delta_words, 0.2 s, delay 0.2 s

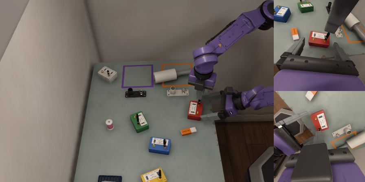R 179 920 745, 0 100 0, -91 0 41, 0. L 203 970 718, -83 51 22, 26 1 97, 94. Base. Camera 1815, -6 76 65, 100 8 0

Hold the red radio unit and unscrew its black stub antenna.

R right 1 down 5 cw 18 L left 11 down 16 away 2 B500500500
